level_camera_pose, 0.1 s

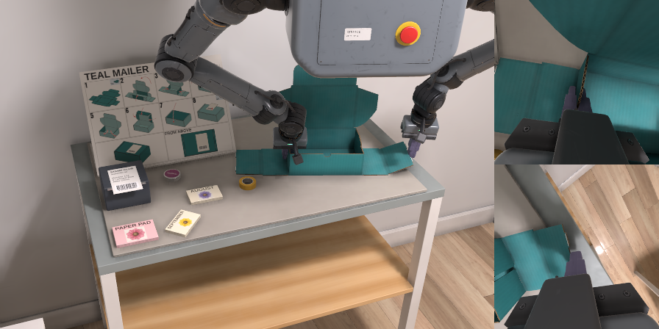R 491 970 1556, -4 98 21, 100 5 -5, 0. L 124 987 1573, -1 86 52, 100 0 2, 7. Base. Camera 1016, 0 55 84, 100 0 0
R623742639496598521600505495000 L531747643499586552600500502007 B500500500

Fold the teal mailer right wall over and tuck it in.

R620740639480596521597522495000 L531749642499586551600500501000
